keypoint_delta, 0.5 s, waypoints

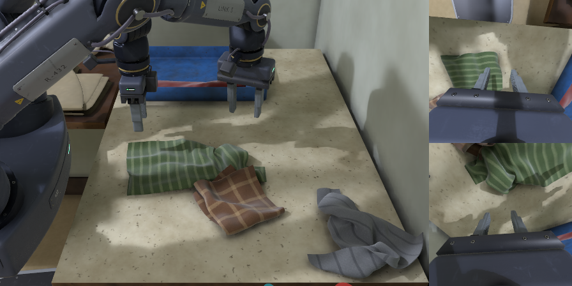R 68 510 828, 3 100 5, -93 0 37, 46. L -167 541 832, 0 100 -1, 1 1 100, 46. Base. Camera 611, 0 59 81, 100 0 0

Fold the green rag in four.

R494509521496500530490500454 L500500500
